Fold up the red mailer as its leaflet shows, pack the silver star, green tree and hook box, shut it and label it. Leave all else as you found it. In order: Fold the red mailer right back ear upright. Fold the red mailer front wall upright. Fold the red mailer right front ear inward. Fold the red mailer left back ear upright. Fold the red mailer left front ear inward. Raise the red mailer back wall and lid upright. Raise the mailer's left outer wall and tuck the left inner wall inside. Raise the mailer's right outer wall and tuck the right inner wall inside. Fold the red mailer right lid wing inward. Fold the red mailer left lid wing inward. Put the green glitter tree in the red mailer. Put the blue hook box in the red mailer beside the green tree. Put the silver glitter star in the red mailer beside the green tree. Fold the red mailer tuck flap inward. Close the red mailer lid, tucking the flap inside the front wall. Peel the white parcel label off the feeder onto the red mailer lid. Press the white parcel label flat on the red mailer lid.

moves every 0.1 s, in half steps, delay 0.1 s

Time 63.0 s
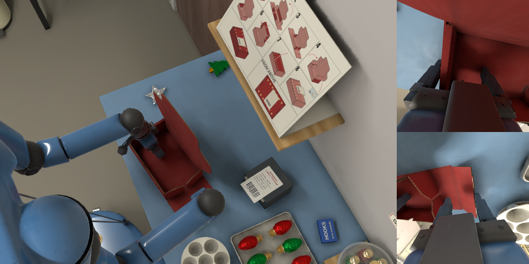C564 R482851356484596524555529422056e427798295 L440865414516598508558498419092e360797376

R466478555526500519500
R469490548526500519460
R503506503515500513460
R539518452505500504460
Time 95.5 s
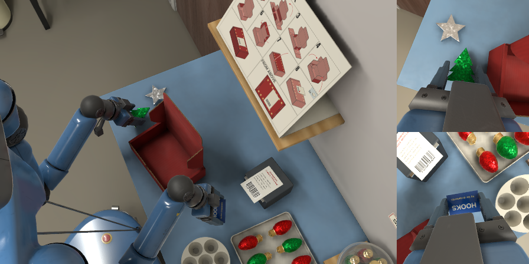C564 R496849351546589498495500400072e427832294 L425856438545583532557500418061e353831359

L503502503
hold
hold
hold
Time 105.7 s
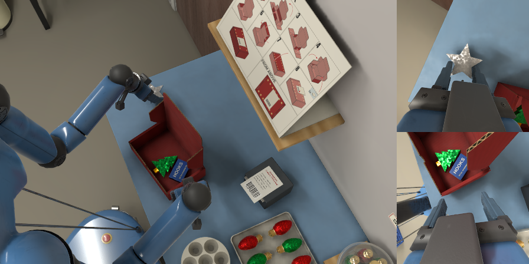C564 R474842364480591537590502543084e428806290 L437857460527593524567500426049e372806383

R510500488506468500500
hold
hold
R498500499500500500500
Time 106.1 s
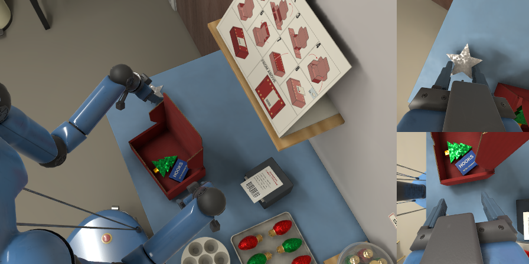C564 R476842361473589536580500560084e430805291 L437858461527593524567500426049e372806384

hold
hold
hold
hold
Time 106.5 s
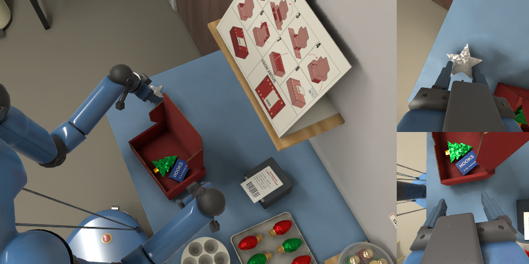C564 R476842361473589536580500560084e430805291 L437858461527593524567500426049e372806384

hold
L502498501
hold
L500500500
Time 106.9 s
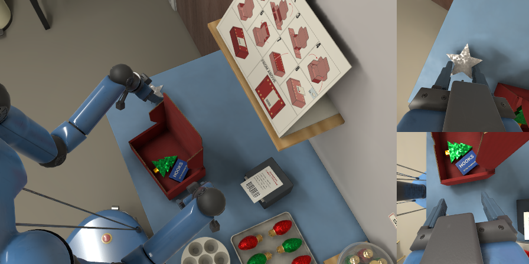C564 R476842361473589536580500560084e430805291 L437857461527593524567500426049e372806384

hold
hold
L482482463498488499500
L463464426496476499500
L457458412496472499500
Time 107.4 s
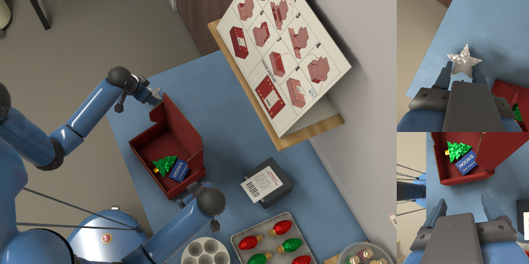C564 R476842362473589536580500560084e430805291 L433854453525594525574498433050e367807377

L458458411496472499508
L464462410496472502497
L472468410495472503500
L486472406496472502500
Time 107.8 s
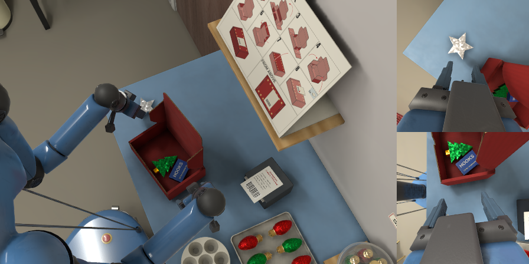C564 R476842361473589536580500560084e430805291 L425845433519594527587497450048e355805366

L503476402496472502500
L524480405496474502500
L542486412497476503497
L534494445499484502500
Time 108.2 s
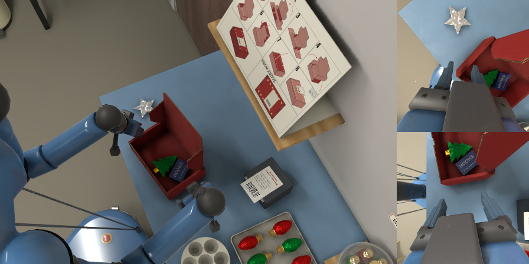C564 R476842361473589536580500560084e430805291 L429841413512595529595498468041e350805370

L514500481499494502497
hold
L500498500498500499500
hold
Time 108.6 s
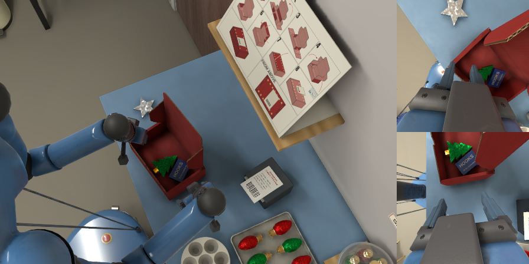C564 R476842361473589536580500560084e430805291 L431841410511595528596498471038e351805371

hold
L498500506500502500528
L486502541503514500500
L473504574504528498500
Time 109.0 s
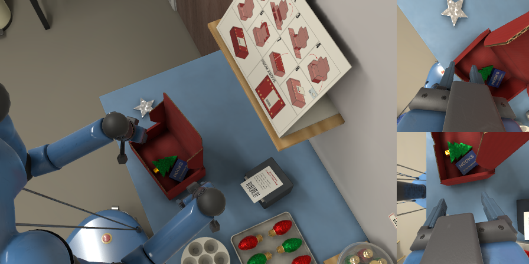C564 R476842361473589536580500560084e430805291 L430841414512595529594498467038e350805370

L467512587504534498500
L471522589504534498500
L488538585506534500500
L502552581507534501500
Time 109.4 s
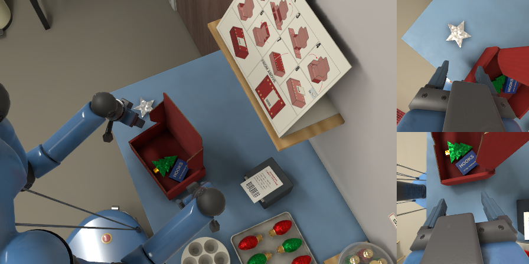C564 R476842361473589536580500560084e430805291 L425846433521594527583498444066e354805365

L507560577506534500500
L506560569504530501500
L504538541504518501500
L501512514
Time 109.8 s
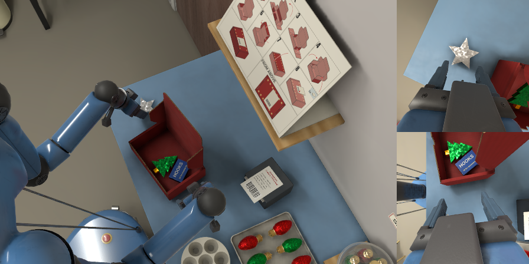C564 R476842361473589536580500560084e430805291 L426858447526593525569500428066e361806370

hold
L500498497500500500500
L503500500500500500497
L511514509500502500500
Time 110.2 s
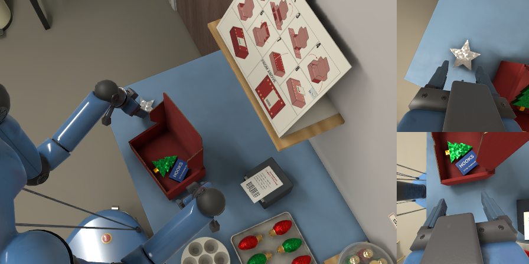C564 R476842361473589536580500560084e430805291 L426858447526593525569500427066e361806370

L517528517500504500500
L514530515
L505528504
L500516500500500500496
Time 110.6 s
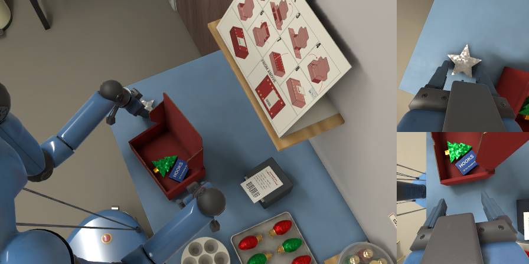C564 R476842361473589536580500560084e430805291 L429864450526593524568500426066e363806373

hold
L500498500500500500497
hold
L500500500500500500497
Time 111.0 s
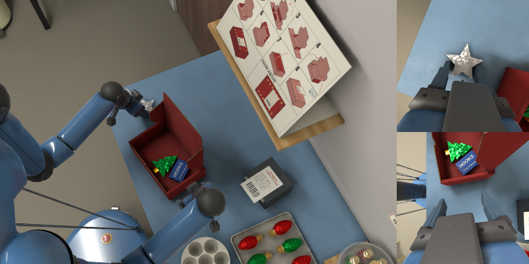C564 R476842361473589536580500560084e430805291 L429865449526593524567500426059e364806373

L500500500
L500500500500500500497
hold
L500500500498500499497
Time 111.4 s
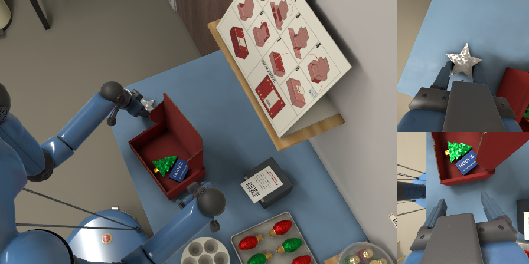C564 R476842361473589536580500560084e430805291 L429865450526593524567500426053e364806373

hold
L500500500500500500497
hold
hold
L498496499
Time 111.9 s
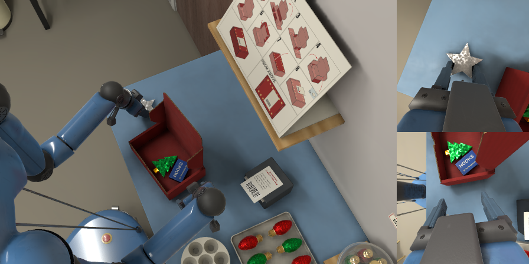C564 R476842361473589536580500560084e430805291 L429865450527593524567500426050e363806373

L491472492
L485452487
L488464490
hold
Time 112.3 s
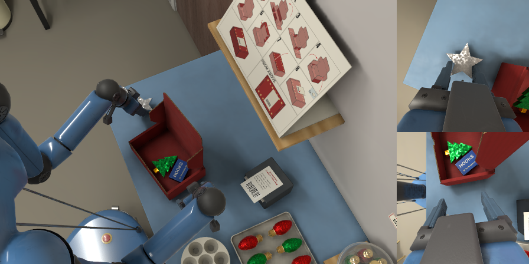C564 R476842361473589536580500560084e430805291 L426858448527593524567500426050e362806370

hold
hold
L500500500
hold
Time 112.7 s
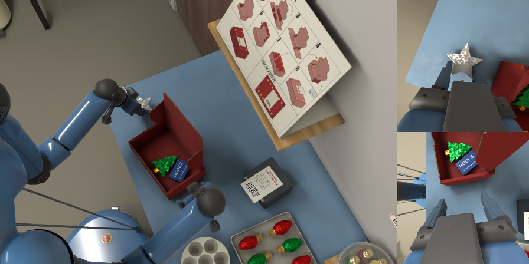C564 R476842361473589536580500560084e430805291 L427858448527593524567500426050e362806370

L497484482499492502500
L492458451499480502500
L489442427497470500500
L490440417496468502500
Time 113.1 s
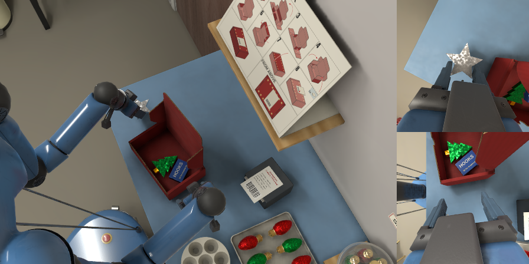C564 R476842361473589536580500560084e430805291 L425850438523594526577499436050e356806366

L495448414497468503500
L505464409499466502500
L519478408497466500500
L535486411497468500500
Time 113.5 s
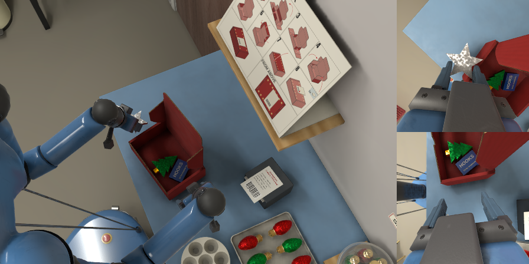C564 R476842361473589536580500560084e430805291 L426841418514594530591500458050e348804367

L551494420499470502500
L567508431499468502500
L575526456500466500500
L574548490503468500500
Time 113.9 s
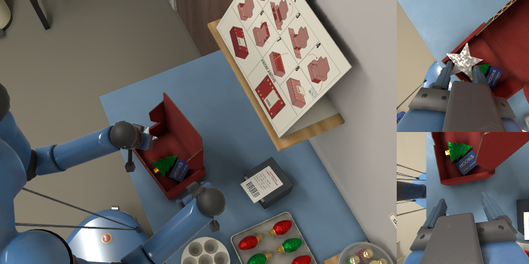C564 R476842361473589536580500560084e430805291 L441844404505594533599501485050e359806375

L561566518503470500500
L542574534503474497500
L525570532503482497500
L508558518
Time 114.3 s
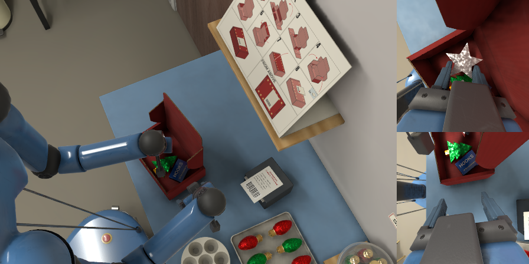C564 R476842361473589536580500560084e430805291 L450858409499593536600500501050e371806376

L500538506501500498508
L499518502
hold
L500500500
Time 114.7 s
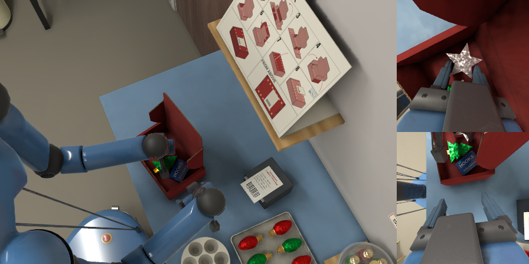C564 R476842361473589536580500560084e430805291 L450864410500593536600500501058e371806376

hold
hold
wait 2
R478504531 L501470496502506501500
R457508558 L502440494503514505500
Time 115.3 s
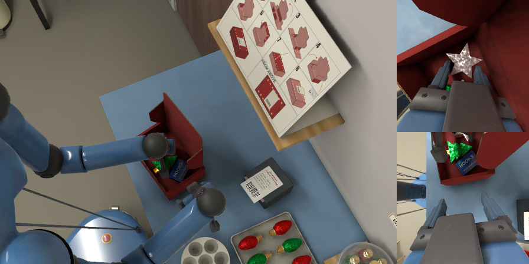C564 R474842364473589536580500560084e430805292 L450861410500593537600500499058e371806376

R468504543 L502436494509528511500
R490500515 L505442494515542513500
L505444494517550514500
L507444492517552517492
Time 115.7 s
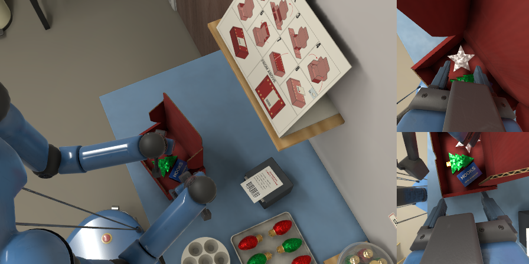C564 R470843370473589536580500560084e430805293 L451847409504589545595510471058e370806376

L507446492518550516500
L508446494517550514500
L508446494518550516500
L508446494518550516500
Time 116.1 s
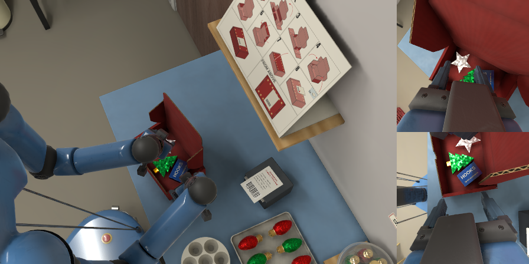C564 R470843370473589536580500560084e430805293 L453835407513584553575527439050e368807375

L509444492518550516500
L509444492518550516500
L508446491519550514500
L508446488519550514500
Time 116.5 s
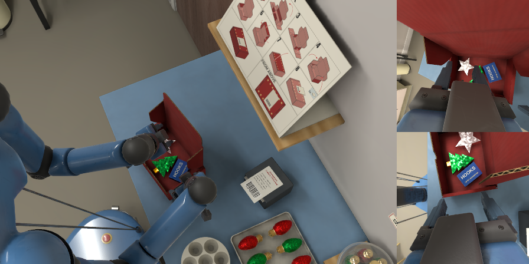C564 R470843369473589536580500560084e430805293 L455823405526578557543544421050e365807375

L508444488521550516500
L509446489520548517500
L512448489520548517500
L513448491521550516500
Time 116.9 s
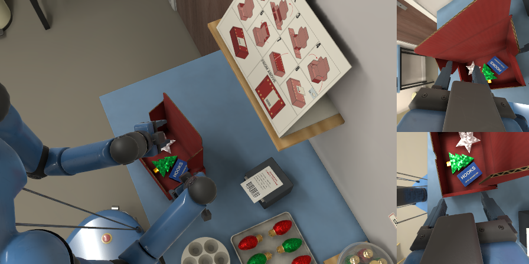C564 R470843370473589536580500560084e430805293 L457811402538573557505560420050e365807375

L518450494521550516500
L523456498520548517500
L528462501520548517500
L534472503520548517500
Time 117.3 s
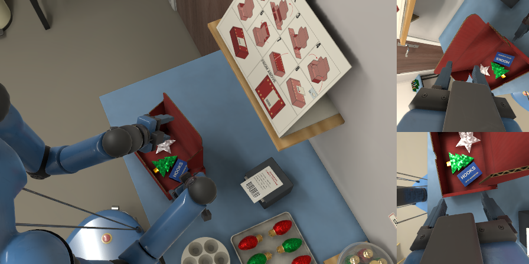C564 R470843370473589536580500560084e430805293 L462801402550570551469569435050e368807375

L539484507518550519500
L537494509517546517500
L522498506511528509500
hold
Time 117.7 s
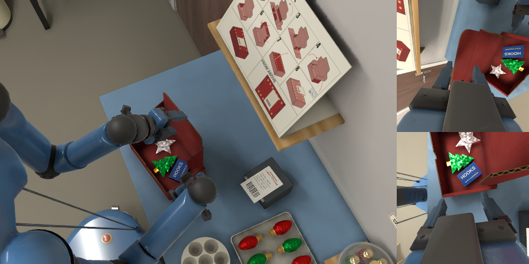C564 R470843370473589536580500560084e430805293 L469799403557571542444571457050e373806376

hold
L498500499500500500500
R499502502 L502502501
R496516507 L513516509
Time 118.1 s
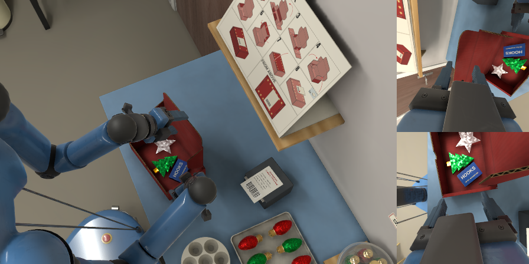C564 R470843370473589536580500560084e430805293 L469799403557571542443571458050e372806376

R492530512 L524528518
R494532510 L529532522
R498526506 L523530520500500500460
R499522502 L498520499501500498460
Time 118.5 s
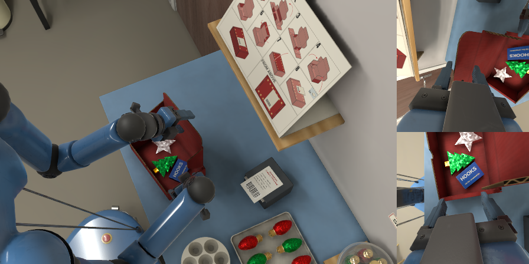C564 R469849372473589536580500560084e430805293 L474806407557571542443570457050e374806376

R498522499 L473508479505500494460
R500524497 L467510477513500485500
L479516484521500473500
L491522495524498466472
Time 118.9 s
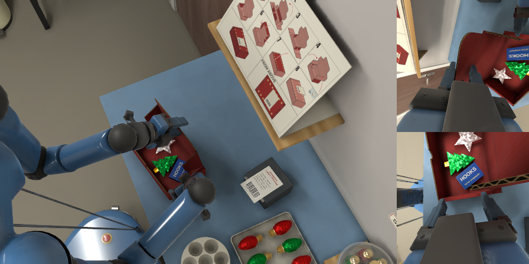C564 R469849372472588538580500560084e430805293 L468807403565559549453581465021e358806375

L503522505530498462500
L511512509533500459500
L509514508530502460500
L509512508530502460500
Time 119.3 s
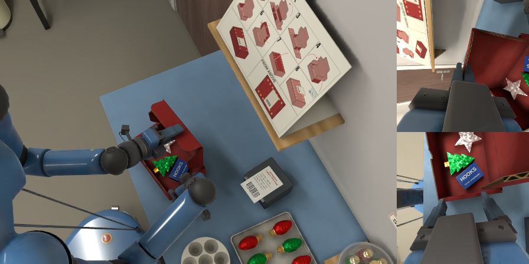C564 R469849372472588538580500560084e430805293 L469810403577525559480597485008e345804378

L508512509530500462500
L509514511529500464500
L511514512529500464540
L511510509521500473540
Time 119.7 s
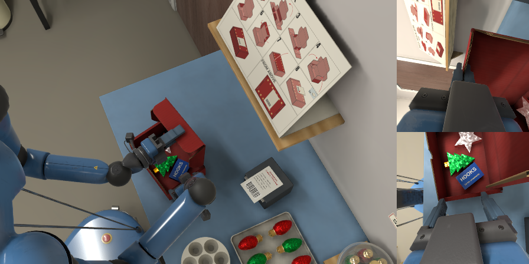C564 R469849372471588538580500560084e430805293 L470813404579489560508599507007e346804377

L506504505509502487540
L505500504503500497540
L503502503500500500534
hold
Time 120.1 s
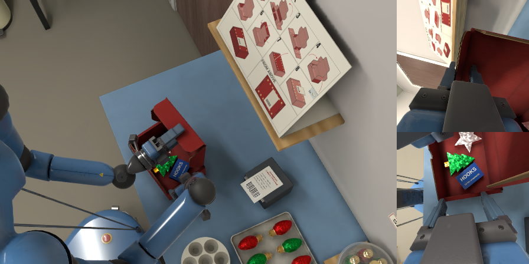C564 R469849372472588538580500560084e430805293 L471813405579482559514598511047e348805377

hold
hold
hold
hold
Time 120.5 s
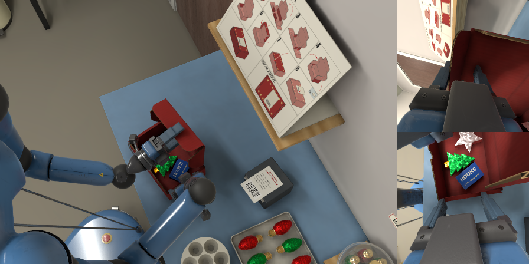C564 R469849372472588538580500560084e430805293 L471813405579482559514598511056e347805377

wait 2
L478476483496500505500
L454450465493500508500
L446436461494500510500
L457430468492500512500
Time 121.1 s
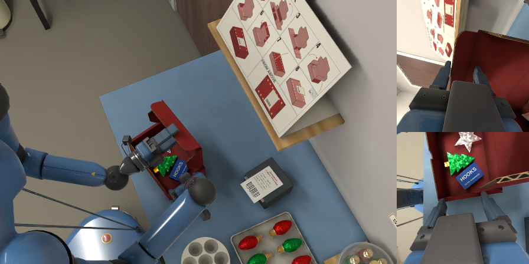C564 R469849372472588538580500560084e430805293 L464806399579487559510599507055e338802382

L485424487490500515500
L515424510490500515500
L540444530491498511500
L554470539493500508500
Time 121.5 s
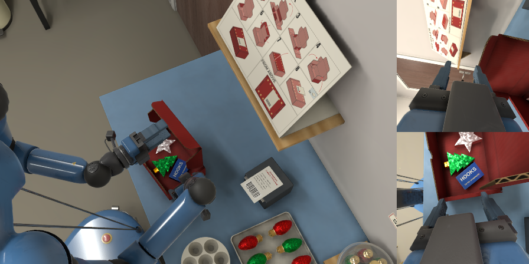C564 R469849372472588538580500560084e430805293 L462790398580500560500600500055e340803381

L540500530500500500500
L518526513505500494500
L492542493505500494500
L475544483504500495500
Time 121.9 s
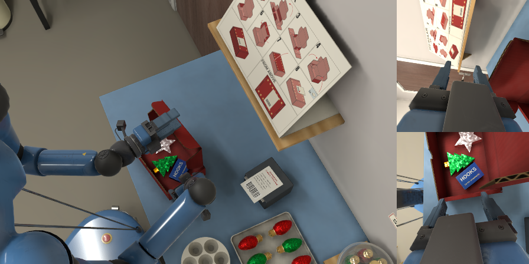C564 R469849372471588538580500560084e430805293 L468791402580499560501600500055e342803379

L474550481500500500500
L481554486493500508500
L493546496483500522500
L503538503474498536500
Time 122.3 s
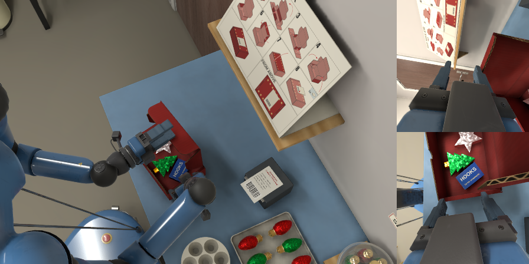C564 R469849372472588538580500560084e430805293 L462801398580503560497600498055e338802382

L503532503469500542500
L500534500466500545500
L497536497465500546500
L492538493465500546490
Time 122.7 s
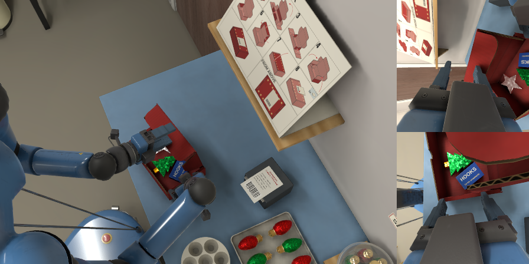C564 R469849372472588538580500560084e430805293 L461808398572541555467591475055e344804379

L488544490465500546500
L485550487466500545500
L482552487468500543500
L481556486467500541500
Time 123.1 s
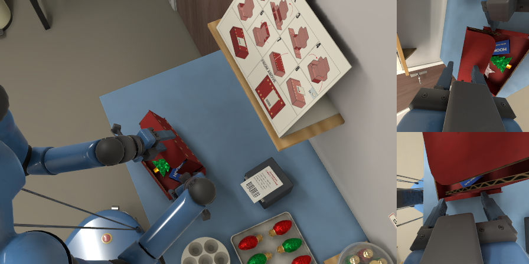C564 R469849372472588538580500560084e430805293 L458817395552576539439565455045e356806376

L479560484474500533500
L479562484483500522500
L484560488493498508500
L488556492503498497500
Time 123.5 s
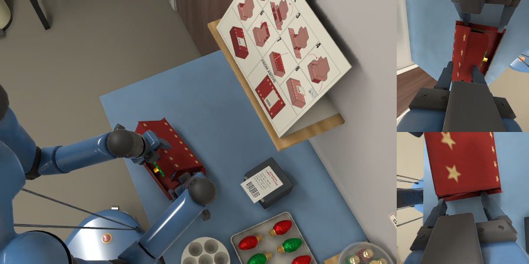C564 R469849372472588538580500560084e430805293 L452829390535590525427543446045e357806375

L494538498
hold
L505508504
hold
